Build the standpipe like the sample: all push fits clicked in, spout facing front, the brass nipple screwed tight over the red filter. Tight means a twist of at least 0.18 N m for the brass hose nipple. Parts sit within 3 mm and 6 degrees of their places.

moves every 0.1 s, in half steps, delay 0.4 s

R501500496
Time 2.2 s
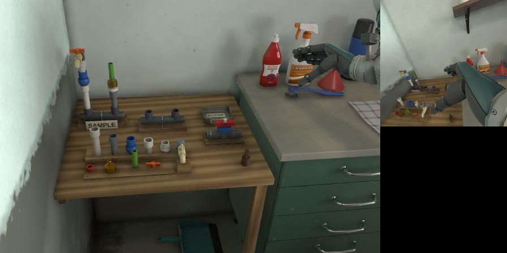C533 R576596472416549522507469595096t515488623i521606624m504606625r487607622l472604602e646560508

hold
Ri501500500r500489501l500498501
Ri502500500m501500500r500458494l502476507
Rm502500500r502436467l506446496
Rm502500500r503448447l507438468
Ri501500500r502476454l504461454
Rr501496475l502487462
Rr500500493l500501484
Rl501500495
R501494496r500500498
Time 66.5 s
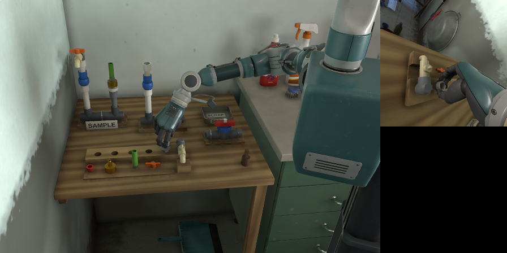C533 R484682508476596511456499410019t515529624i524563626m506564625r490540559l479540554e582617537

R515432589500520500500
R515446602500522500500r499501499
R516448604500522500500
R516450604500520500500
R515450602500518500500
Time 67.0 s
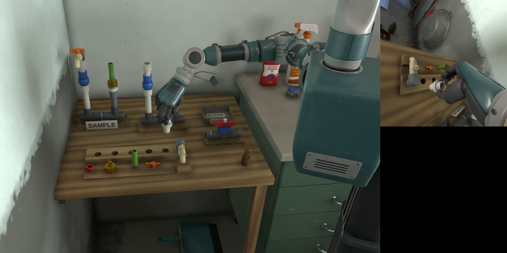C533 R486662516477596513448499415019t515529624i524563625m506564625r490542556l478541552e587608540

R513454593500516500500
R514462578501514498500
R509484556502510501500
R506506534502506501500
R504514514
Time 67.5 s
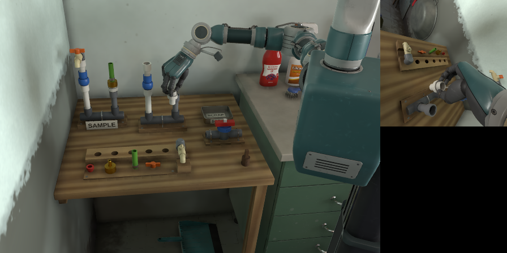C533 R489649543479596516434499425019t515529624i524563625m506564625r490542556l478542551e593602541

hold
hold
hold
R501504496t501516495r500501500
R501512496
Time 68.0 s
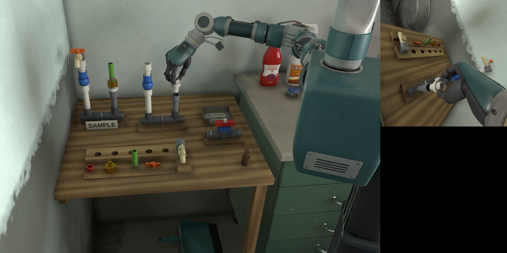C533 R491647557481597518428499430019t515529624i524563625m506564625r490542556l478542551e593602541

R502518494
R501520496
R503520497
R503522497
R501520496
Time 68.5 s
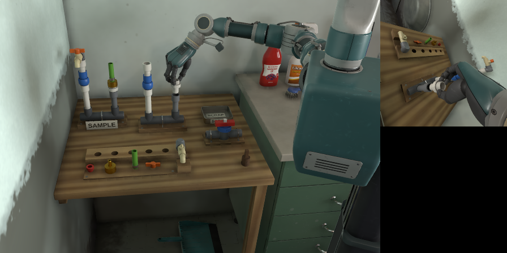C533 R491648556481596518428499430019t515529624i524563625m506564625r490543556l478542551e593602541

R501520496e496500501
hold
R503502499
hold
hold
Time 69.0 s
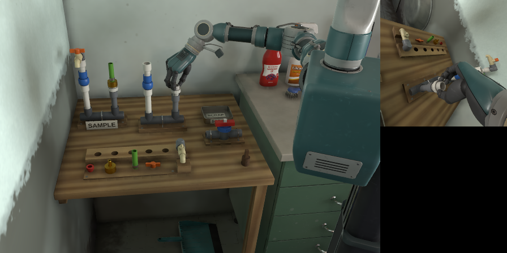C533 R492653556481596518428499430019t514529624i524563625m506564625r490543556l478542551e593603541

hold
R501500496t500508498i500496499m500496499
R501502496t501500500i500499500m500499500
R501500496t500499500i500501500m500501500
R501496498501500498500t500499500i500502500m500502500
R500490500496500494500t500499500i500502500
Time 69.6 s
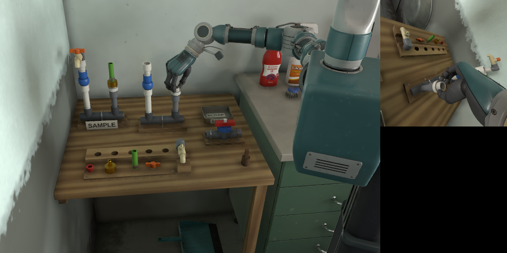C533 R492655556481596518428499430019t514529624i523563625m505564625r490543556l478542551e593603541

R499484502491500491500
R497480501487500487500
R498478499487500487500t501503500i500498500m501497500r500497510l501497508
R498480499487500487500t501505500i500496500m501495500
R499484502487500487500i500496500
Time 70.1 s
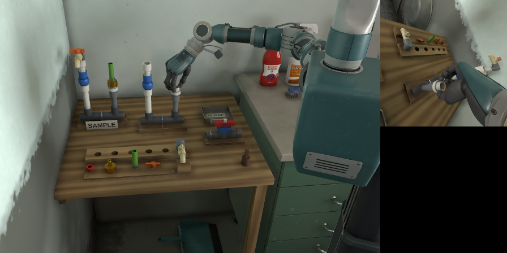C533 R492654557483597516428499430024t514527624i524565625m505566625r490543556l478542551e592603541

R497492501487500487500t501504500i500495500m500495500
R498500499489500488500t500504500i500495500m500495500
R499502497492500491500i500495500m500495500
R503502497t500504500
R503504497t500504500
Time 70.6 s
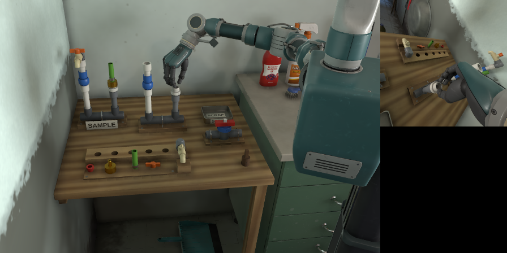C533 R491650557494600505428499430016t515531624i524562625m506561625r490540565l479539559e584604541

R503508497t500502499i500499499m500498499
R501516498t501509497i499494498m500495497r500500498l500501499
R501522496t500501500i500499500m500499500r500500501l500501500
R503530499t501508498i499497499m500497499r500500499l500501499
R503540499t502516495i498494498m499495498r500500497l501500498
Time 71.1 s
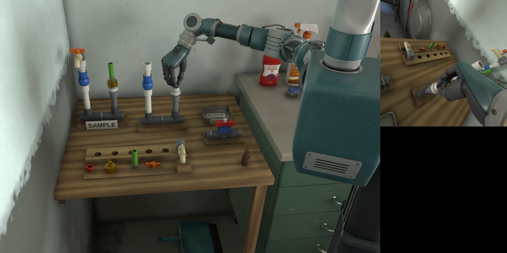C533 R491652557499600500428500430005t515536624i524556625m506556625r490540566l479539559e580605540

R501548498t503519492i498493497m499492496r500500497
R501552498t502513495i499495498m499497498r500500497l501500497
Rt502507498i500498500m500501501r500500497
R499548497t502503500i500500501m500504502l500500498
R501534498r500501498l500501498
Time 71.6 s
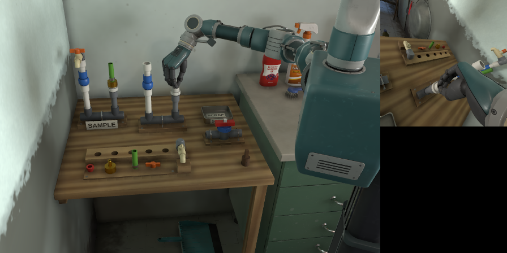C533 R492653557498600500428499431000t514540623i523553624m506550623r490540564l479539558e579606540

R501516498t501504499i500501500l500501499
R501496498t501501500i501503501m501503501r500501501l500500501
R501480498t501496500i501507501m501507501r500501503l501499503
R499476496t500492501i501509501m501509501r500500504l501498503
Rt500492501r500501503l501498503
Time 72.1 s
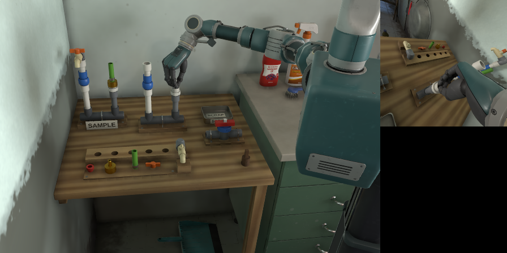C533 R491653557498600500428499431000t514539623i523552624m506552624r490540560l479540554e579606540

Rr500500502l500500502
Rr500500502l500500501
Rl500501501
R502490494t500499500i500501500m500502500r500499501
R502472488r500499501
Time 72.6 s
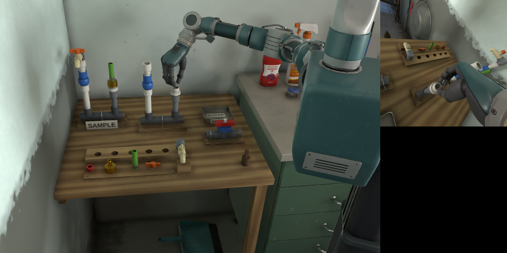C533 R491650557499600500428500430014t515533624i524562625m507561625r490541564l479538558e579605540

R499472470502498501500t500497500i500502500m500503500l500500501
R496494444503498503500e520494503
R491526419503498503500t500496500i500504500m500503500
R489546406503498503500
R483556399503496505500t500496500i500504500m500504500
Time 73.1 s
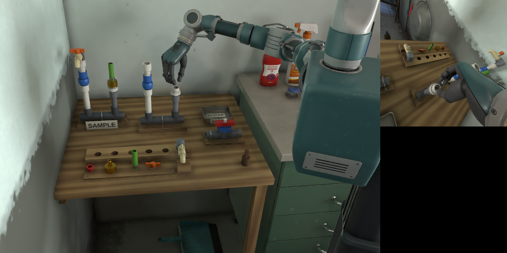C533 R491647556499600500428500430017t515531624i524563625m507563625r490540566l479539559e580604540

R474556401504496506500
R460552405504496506500t500496500i500504500m500504500
R446548408504496506500
R434544413504496506500t500497500i500503500m499503500e444530486
R425538420506496508500
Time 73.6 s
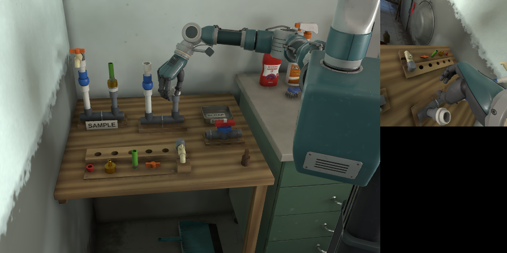C533 R488655536496600503430500429027t515526624i524568625m507568625r490540566l479539560e585606540

R417534426508496509500m500501500
R413532431506496506500
R410530434506496506500
R409528436506496508500
R409528436506496508500
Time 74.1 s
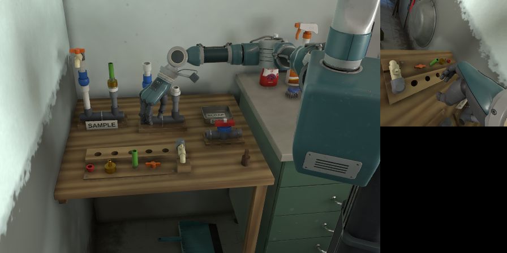C533 R472666515491599507433499426035t515522624i524572625m506572625r490540566l479539560e574613537

R409526436506496508500e413516446
R408528436506498506500
R407526437506498506500
R415526440504498506500
R425524448503498505500
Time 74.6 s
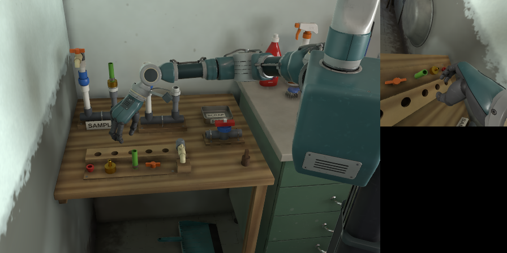C533 R449674499485598511435499424035t515522624i524572625m507572625r490540566l479539560e552621527

R444526460503498505500
R464530475
R485526487
R497514495
hold
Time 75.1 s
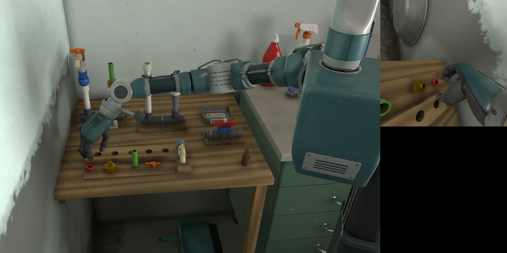C533 R427681485482597514437499423035t515522624i524572625m507572625r490540566l479539560e531623510

hold
hold
R503510497
R503520497t500502500i500497500m500497500
R504528495t500508500i500492500m500492500
R501526496502500501500t500501500i500499500m500499500
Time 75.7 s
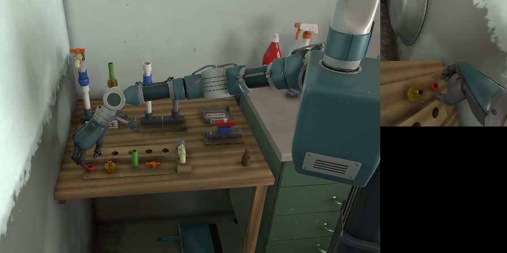C533 R424686483480597515437499422035t515522624i524572625m507572625r490540566l479539560e527625503

R501524496t501506499i499498499m500498499r500500499l500500499
R501518496t500502500i500496500m500497500r499500500l501500500
Rt500503500i500496500l501500500
R503502499t500502501
Rt500503500i500496500m500496500
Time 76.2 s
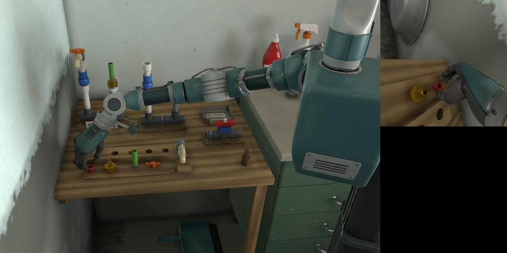C533 R424691482481597515437499422025t515527624i524567625m507567625r490540566l479539560e526627501

Rt501500500i499500500m500499500
Rt500504499i499498500m500498499r501500499l500500499
Rt501509497i499497499m499496498r501500497l500500497
Rt501511497i500496499
R503490497r500500497
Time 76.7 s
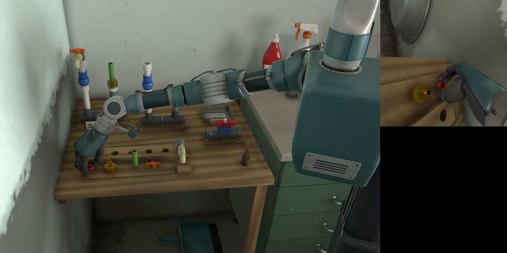C533 R424693482480597515437499422020t515529625i524564625m507564625r490540566l479539560e526628499

R503478497i500494498m500494498r500500497l501501497
R504460499
R509444503500502500500r500500497e507474530
R525432513500504500500t500510498r500500497l500500498
R548428527500506500500
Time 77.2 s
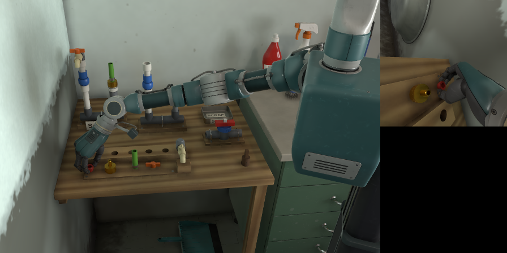C533 R424693482480597515437499422018t515530624i524563625m506563625r491540563l479539557e526628500

R571440540501508498500t500511497i499496499r500501497l500500498
R584456551501510498500
R593470556501510498500
R595476557498510499500r499501499l500501499
R595474557500512500500
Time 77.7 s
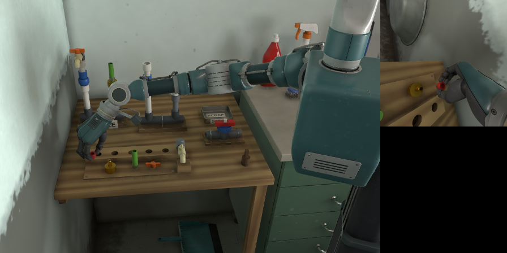C533 R428679485480597516435499424018t515530624i524562625m506563625r491540559l479540553e532623510

R593474556500512500500e594474554
R593474556500512500500t501510497i499495499r500502499l500501499e594470548
R594474559499512497500e596466542
R592474560499514497500
R586468564500512500500
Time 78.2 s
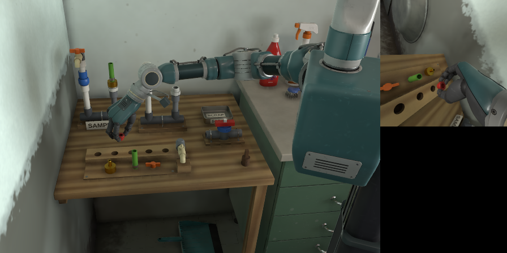C533 R450671500482597518429499430018t515530624i524563625m506563625r490541557l479541552e554619529

R581466567500512500500
R574464575500512500500
R566460581501512498500
R553456587501512498500
R539452591500510500500
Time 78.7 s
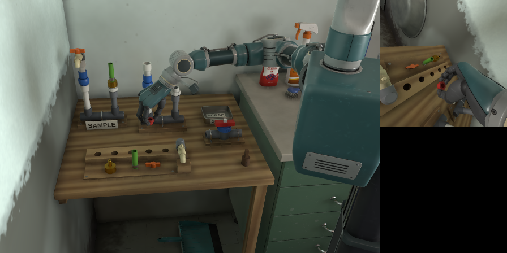C533 R473664515484597519422499438018t515530624i524562625m506563625r490543556l478542551e578610539

R525450595500510500500
R517450590500508500500
R511456582501506498500
R508472564500504500500
R505496542500504500500
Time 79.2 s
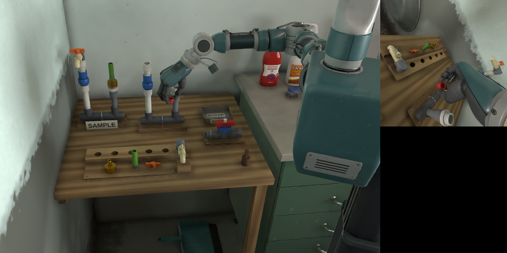C533 R488654537486597521416499446018t515530624i524562625m506563625r490543556l478542551e595601541

R504512520
hold
hold
R501498496502500501500
hold
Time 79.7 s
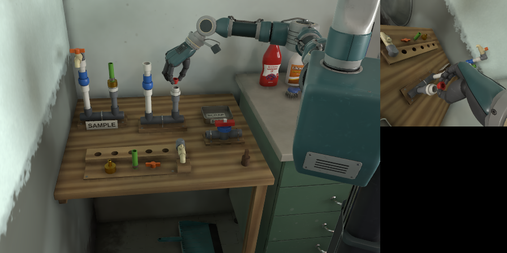C533 R491646556487597521413499451018t515530624i524562625m506563625r490543556l478542551e597599541

hold
R503506497502500501500
R506514496
R506518496
R503518497
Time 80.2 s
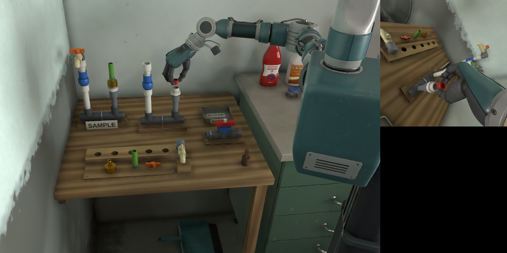C533 R491647557487597522413499451018t515530624i524562625m506563625r490543556l478542551e596599541

R501518496
R499518496
R501512496
hold
hold
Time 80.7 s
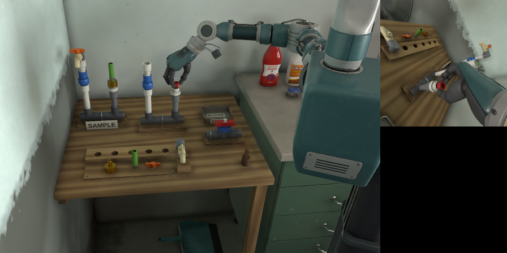C533 R492651557487597522413500451018t515530624i524562625m506563625r490543556l478542551e597600541

Rt500508498i499496499m500496499
R503498499t500503500i500499500m500499500
Rt500499500i500501500m500501500
Rt500499500i500501500
Rt500498500i500502500m500502500
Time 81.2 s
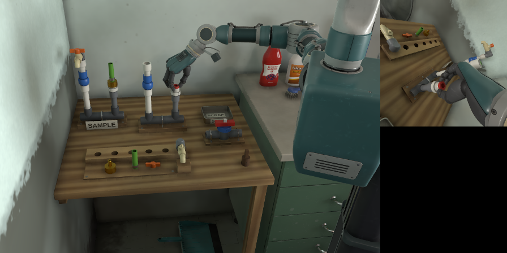C533 R491653556487597522413499451018t515530624i524562625m506563625r490543556l478542551e597600541

Rt500498500i500503500m500502500
Rt500494500i500507500m500506500r500499501l500499501
Rt500493500i500510500m500507500r500499502
Rr500498506l500499504
Ri500503500r500499504l500499503
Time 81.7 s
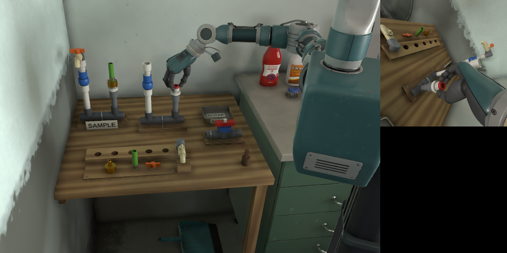C533 R492653556487597522413500451022t515528624i524564625m506565626r490543556l478542551e597600541

Rr500498504l501499506
R499486496r500498503
R499468496r500498503l501499504
R489462482t501498500i500501500m500501500r500500502l500500502e489490503
R472474457499498497500r500500502
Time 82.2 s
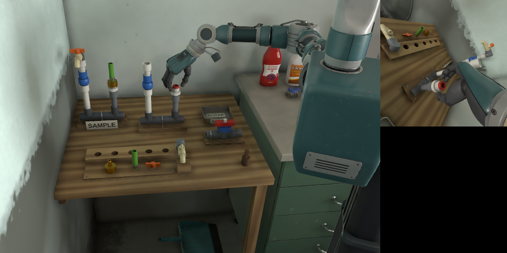C533 R492653557487597522413500451037t514521624i524574625m506573626r490541561l478540554e597600541

R454500430495498496500t500497500i500502500m500503500l500500501
R440524415493498496500t500498500r500501501
R436538407493498496500t500497500i500503500m500503500r500501501
R435542405493496496500i500502500
R436542407493496496500t500498500i500502500m500502500
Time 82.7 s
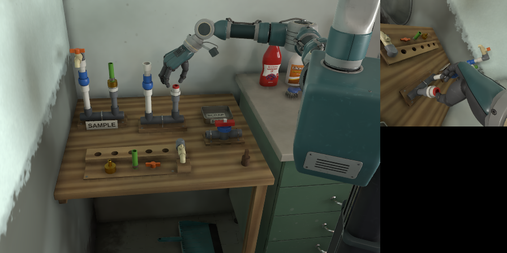C533 R488648551488597522413500450039t515520624i524574625m506574626r490539565l478539559e595599541

R436542407491496495500
R436542407491496495500e423530479
R436542407491496495500
R436540407491496495500
R436542407491496495500
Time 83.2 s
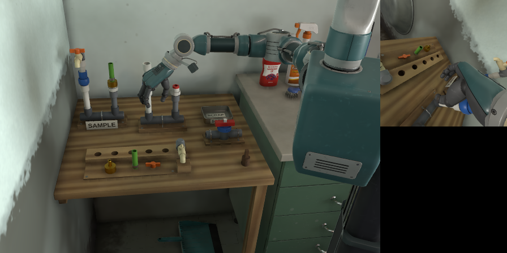C533 R472658529492599515414500448046t515516624i524577625m506577626r490540566l479539560e579607540

R436542407491496495500
R436542407492496497500
R440540413494498498500
R446536421494498498500e434518451
R456528435
